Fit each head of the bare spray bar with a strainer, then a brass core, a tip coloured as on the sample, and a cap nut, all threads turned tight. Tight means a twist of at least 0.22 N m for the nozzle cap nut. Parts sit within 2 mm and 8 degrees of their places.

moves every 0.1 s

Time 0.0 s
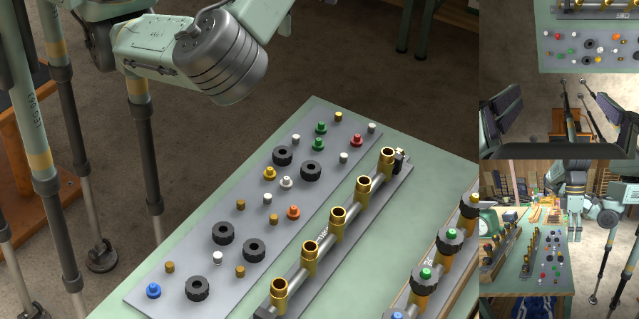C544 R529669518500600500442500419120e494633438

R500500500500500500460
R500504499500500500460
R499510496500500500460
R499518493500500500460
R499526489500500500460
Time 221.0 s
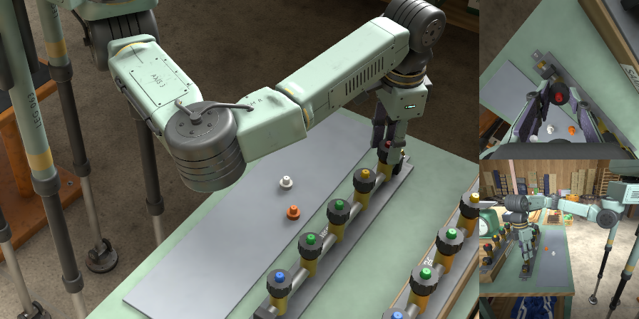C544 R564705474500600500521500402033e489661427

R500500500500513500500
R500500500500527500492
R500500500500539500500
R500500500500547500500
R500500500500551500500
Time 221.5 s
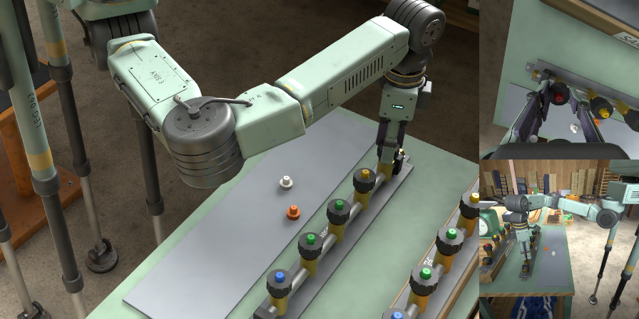C544 R564705474500600500466500406033e488659427

R500500500500551500504
R500500500500551500500
R500500500500551500500
R500500500500551500500
R500500500500551500500
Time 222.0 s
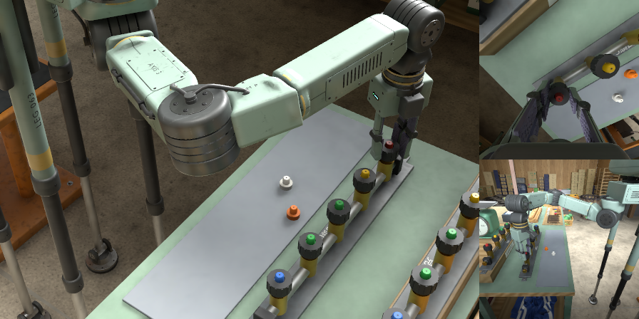C544 R564705475500600500403500475033e487653427

R500500500500550500500
R500500500500550500500
R500500500500552500500
R500500500500552501500
R500500500500551501500
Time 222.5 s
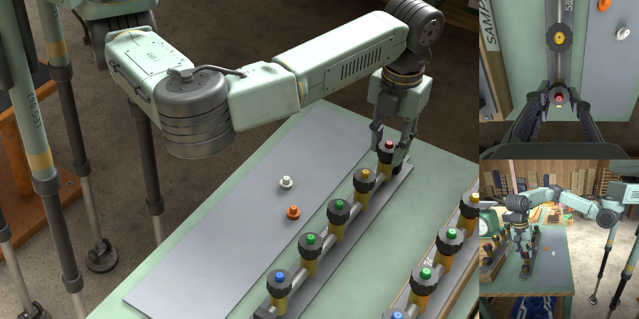C544 R564705475500600500425500566033e486647428

R500500500500550500500
R500500500500550500500
R500500500500550500500
R500500499500550500500e500494502
R500500499500551500500e501506498
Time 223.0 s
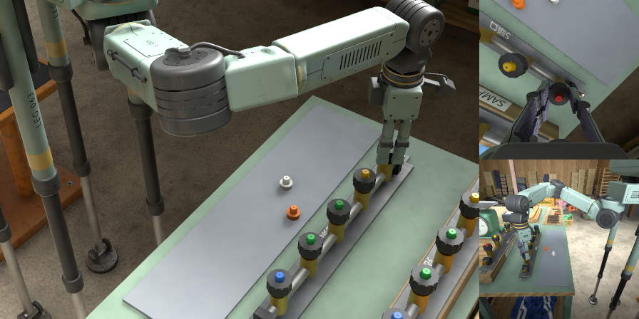C544 R564705475500600500511500599033e485641430

R500500499500550500500
R500500500500551500500e501502500
R500500500500552500500e501504499
R500500500500550500500
R500500500500550500500e500500500
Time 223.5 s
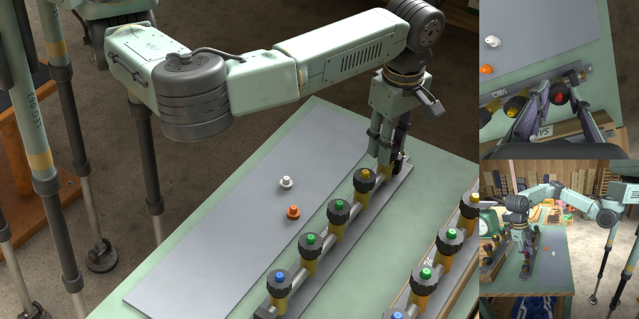C544 R564705475500600500587500548033e485641430

R500500499500551500500e500504499
R500500499500546500500
R500500500500534500511
R500500500500507500500
R500500500500480500500
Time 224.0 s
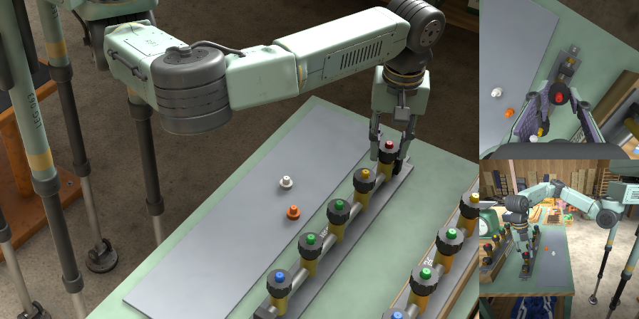C544 R564705475500600500599500487036e485640430

R500500500500460500500
R500500500500449500500
R500500500500446500500e502517495
R500501500500446500500
R500501500500446500500
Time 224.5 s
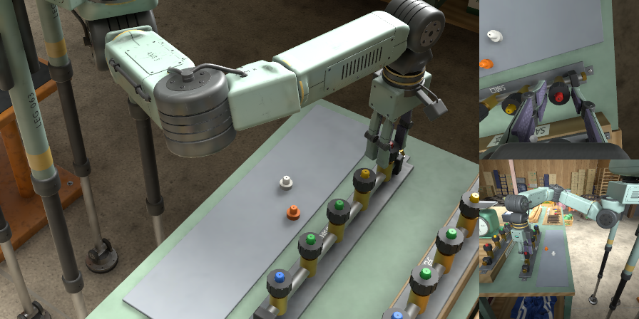C544 R564705474500600500572500570044e486648428

R500500500500446500500
R500499500500445500500
R500500500500446500500
R500501500500445500500
R500500500500446500500
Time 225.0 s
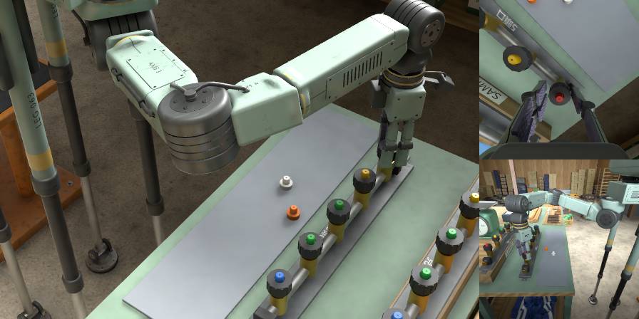C544 R564706474500600500476500597044e487654427

R500500500500446500500
R500500500500445500500e503513499
R500500500500446500500
R500500500500447500500
R500500500500445500500e499497500
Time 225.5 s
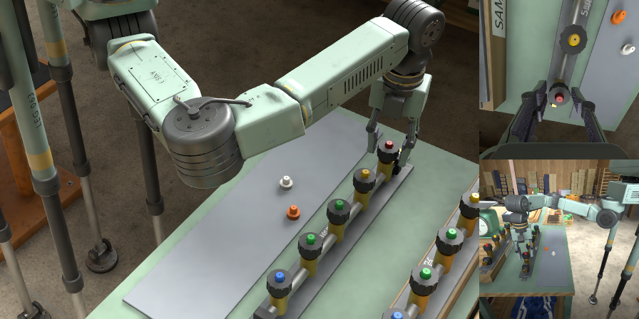C544 R564705474500600500405500530044e488659427

R500500500500446500500e499491501
R500500500500446500500
R500500500500446500500
R500500500500445500500
R500500500500446500500e500494501
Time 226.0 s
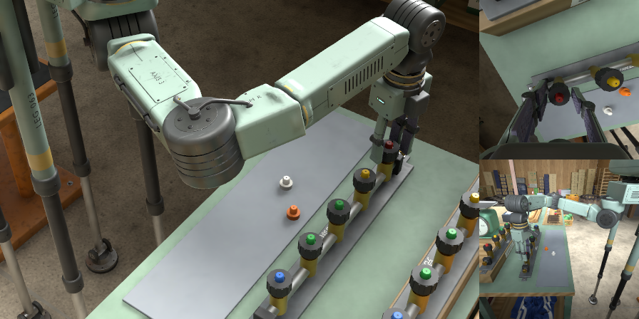C544 R564705474500600500425500433044e488660427

R500500500500446500500
R500500500500446500500
R500501500500451500500
R500500500500460499484
R500499500500474500500
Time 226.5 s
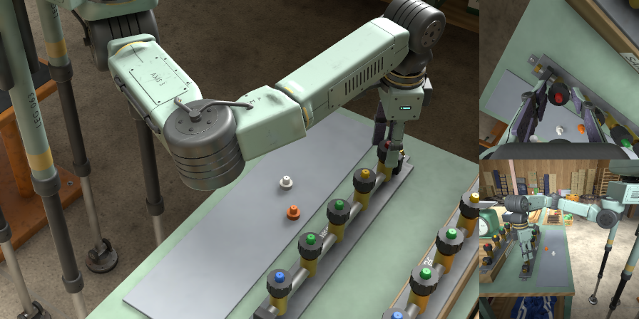C544 R564705475500600500510500400043e488660427

R500500500500489500500
R500501500500496500500
hold
hold
R500501500500514500492
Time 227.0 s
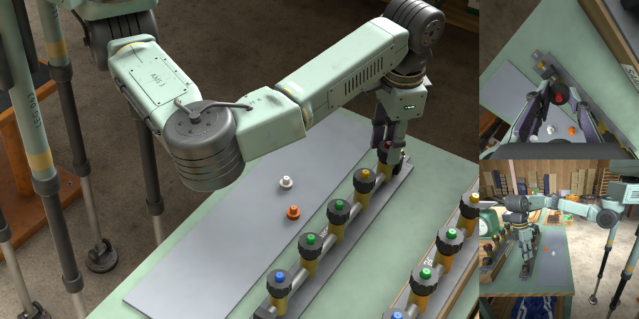C544 R564705474500600500520500402033e489661427

R500501500500529500500
R500501500500541500500
R500501500500548500500
R500501500500552500504
R500501500500553500500
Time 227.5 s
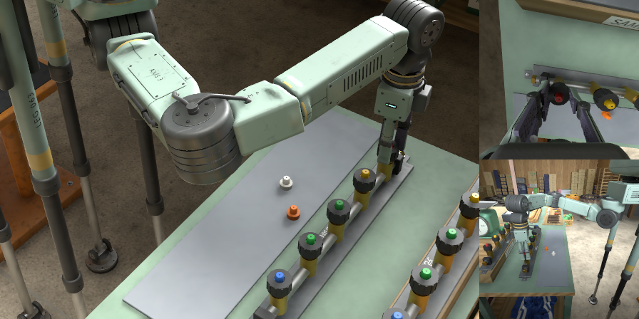C544 R564705474500600500445500416033e488657427

R500501500500553500500
R500501500500552500500
R501501500500553500500
R501501500500553500500
R501501500500554500500
